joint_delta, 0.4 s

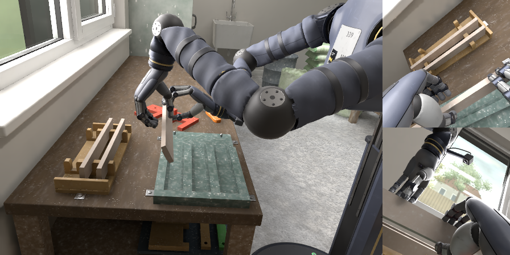R joints 57 25 -102 102 -53 -78 115, 574 10 990, 87 24 -42, 43 2 90, 39, tips 14 19 124, 21 72 126, 4 73 125, -13 74 122, -26 53 107. L joints 66 22 -54 82 53 -104 52, 583 116 1009, -43 -6 -90, -89 -11 43, 28, tips 15 -25 124, 21 -68 125, 4 -68 125, -12 -69 122, -28 -71 109. Torso joints 744. Base. Camera 483 848 1325, 3 -91 -42, -100 -6 6

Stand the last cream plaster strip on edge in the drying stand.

R498499501499497499506485t505539486i499478493m500488497r500493498l500500500 L490503498510496504505498t501496500i500503500m500504500r500500500l500500500 B500500500
